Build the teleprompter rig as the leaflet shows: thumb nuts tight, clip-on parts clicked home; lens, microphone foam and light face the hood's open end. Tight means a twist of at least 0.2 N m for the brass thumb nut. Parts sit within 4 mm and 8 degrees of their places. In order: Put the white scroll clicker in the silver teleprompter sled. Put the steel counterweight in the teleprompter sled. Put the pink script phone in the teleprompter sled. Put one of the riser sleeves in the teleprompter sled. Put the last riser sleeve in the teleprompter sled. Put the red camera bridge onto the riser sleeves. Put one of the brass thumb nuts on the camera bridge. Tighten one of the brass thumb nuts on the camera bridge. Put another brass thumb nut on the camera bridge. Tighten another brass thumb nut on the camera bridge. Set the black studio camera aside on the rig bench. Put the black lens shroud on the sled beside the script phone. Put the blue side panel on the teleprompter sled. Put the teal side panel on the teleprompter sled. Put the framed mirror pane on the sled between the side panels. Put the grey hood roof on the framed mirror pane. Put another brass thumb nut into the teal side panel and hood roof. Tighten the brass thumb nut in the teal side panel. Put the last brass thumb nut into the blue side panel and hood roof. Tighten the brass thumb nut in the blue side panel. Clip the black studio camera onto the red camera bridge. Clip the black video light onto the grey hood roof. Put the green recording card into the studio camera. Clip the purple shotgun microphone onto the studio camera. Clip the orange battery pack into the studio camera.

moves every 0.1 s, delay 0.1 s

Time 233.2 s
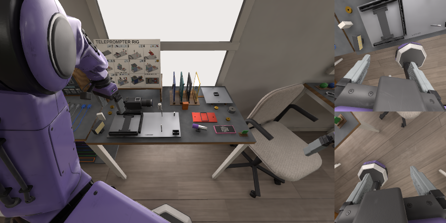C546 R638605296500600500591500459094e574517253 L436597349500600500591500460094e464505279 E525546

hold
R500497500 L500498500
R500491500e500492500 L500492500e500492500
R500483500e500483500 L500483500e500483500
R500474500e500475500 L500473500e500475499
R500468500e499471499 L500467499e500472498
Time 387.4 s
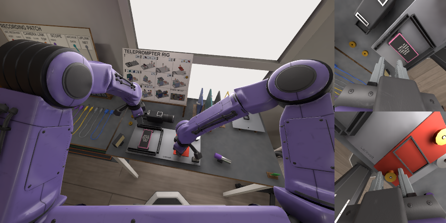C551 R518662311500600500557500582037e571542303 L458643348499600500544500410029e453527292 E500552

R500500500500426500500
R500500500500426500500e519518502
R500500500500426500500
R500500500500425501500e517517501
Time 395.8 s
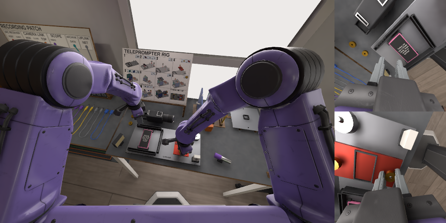C551 R518662311500600500528500404025e543529294 L458643349499600500544500410029e453527292 E500552

hold
hold
R500500500500500500500
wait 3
R500500500500500500514
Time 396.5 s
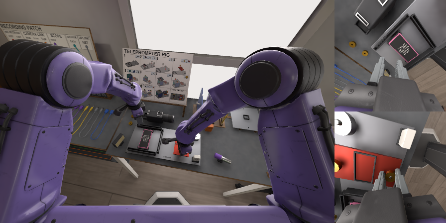C551 R518662311500600500525500403025e543529293 L458643348499600500544500410029e453527292 E500552

hold
hold
hold
R500499500
R499489500
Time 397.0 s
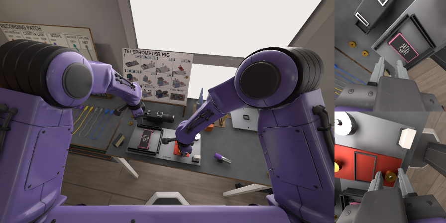C551 R518662311500600500525500403039e543529293 L458643348499600500544500410029e453527291 E500552

R499477500
R499469500501490500500
R499468499500477500500
R500474500500466500500e532489496
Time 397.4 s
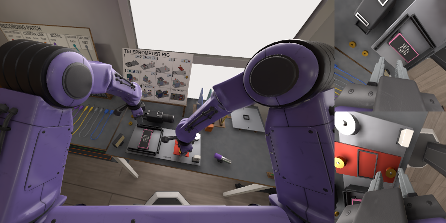C551 R518656311500600500526500404039e546525291 L458643348499600500544500410029e453527291 E500552

R500481500500460500500e533496501
R501489501500459500500e529502505
R500494501500459500500e525505507
R500501500500465500500e518509509
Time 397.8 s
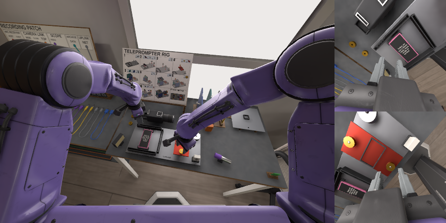C551 R518649311500600500567500425039e558522291 L458643348499600500544500410029e453527291 E500552

R499506500500472500500
R500507500500482500500
hold
hold
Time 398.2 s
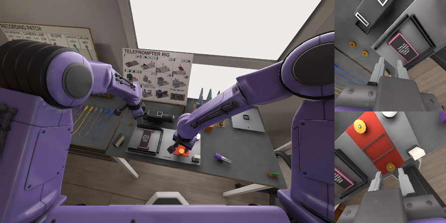C551 R518650311500600500585500448039e560525293 L458643348499600500544500410029e453527292 E500552

hold
hold
B499500504
B498500516
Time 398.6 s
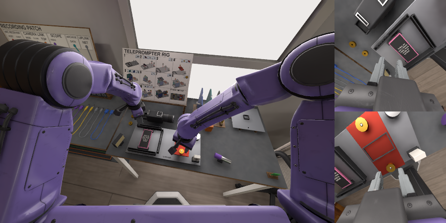C551 R518650311500600500587500450039e561525294 L458643348499600500544500410029e453527292 E500552

B496500535
R498500499 L498500499 B493500553
B491500564
R497499499 B491499567
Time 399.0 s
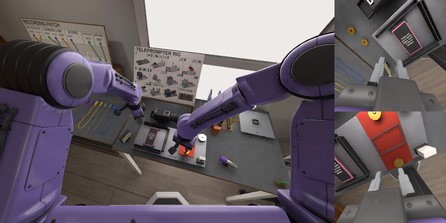C552 R518651311500600500587500450039e562525292 L458643348499600499544500410029e454527293 E500552

L498499499 B492500561
B494500547
L502500500 B496500528
L503500501
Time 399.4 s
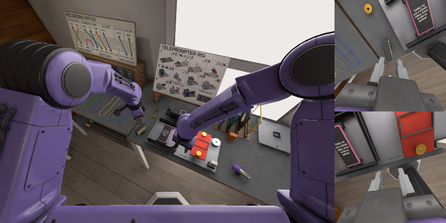C551 R518650311500600500587500450039e562525293 L458643349500600500544500410029e454527293 E500552

R502501500
hold
L501500500
hold
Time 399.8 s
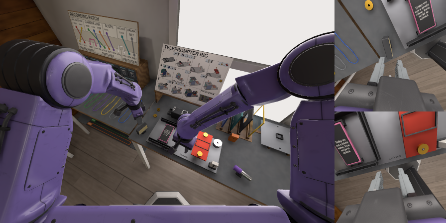C551 R518651311500600500587500450039e560525294 L458643348499600500544500410029e453527291 E500552

hold
hold
hold
R501492508500494500528
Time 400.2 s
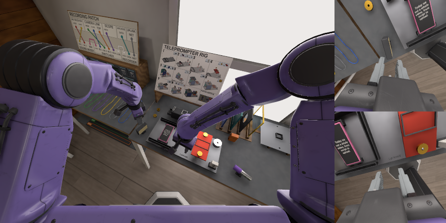C551 R518651311500600500587500450039e560525294 L458643348499600500544500410029e453527292 E500552

R501484518500487499500
R502480535500476499500
R504481547499467498500
R505486557499461498500e531529516
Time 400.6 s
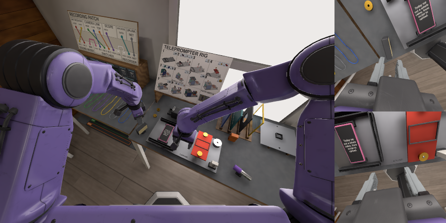C551 R518645320501600500595499470067e568528295 L458643349499600500544500410029e453527292 E500552

R506489560499458498500e525533517
R505492561500458498500e517535517
R505493561501458498500e510534516
R505494561501458498500e504533515
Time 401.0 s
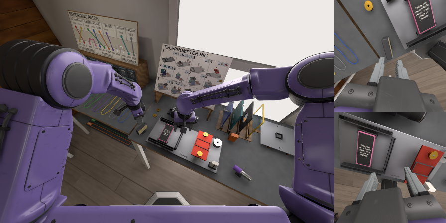C551 R519642337503600500599498511067e574536299 L458643348499600500544500410029e453527291 E500552

R505494561501457498500e499533515
R505494562502457498500e495533514
R504495562502457498500e490534513
R504498562503457498500e485536513
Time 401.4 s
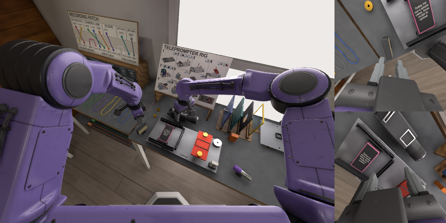C551 R521640359504600502580495560067e573550305 L458643348499600500544500410029e453527291 E500552

R503503560503458499500
R502517551503464499500
R502532540502472499500
R500540524502483499500
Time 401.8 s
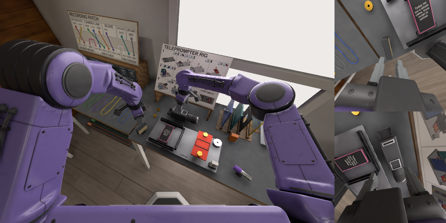C551 R522642375504600505551494586067e569559308 L458643348499600500544500410029e453527291 E500552

R499538513
R498526504
hold
hold
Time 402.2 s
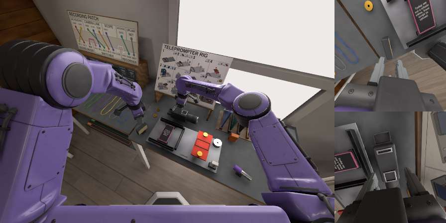C551 R522654380504600506542493591067e563570309 L458643348499600500544500410029e453527291 E500552

R499501500
hold
hold
R500510500
R500519499500500501500
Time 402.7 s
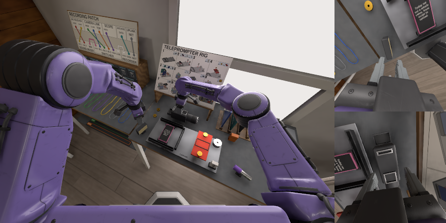C551 R522654380504600507542492590067e562570310 L458643348499600500544500410029e453527291 E500552

R500527499
R499528500
R499525500
R499520500
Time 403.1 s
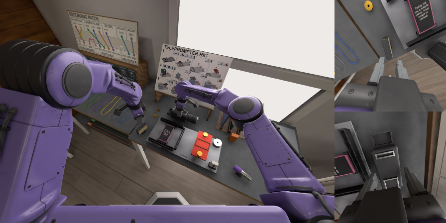C551 R522662380503600507542492590067e561574310 L458643348499600500544500410029e453527291 E500552

R500513500
hold
R500503500
hold
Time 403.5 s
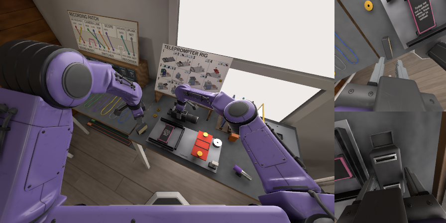C551 R522667380503600507542492590067e559578309 L458643348499600500544500410029e453527291 E500552

hold
R500500500500500500460
R500500500500500500460
R500500500500500500460
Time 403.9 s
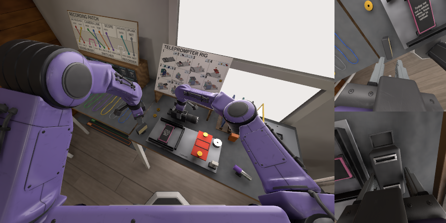C551 R522667380503600507542492590057e559578309 L458643348499600500544500410029e453527292 E500552

R500500500500500500490
R500497500500500500490
R500487500500500500490e507495501
R501473500
R501453500
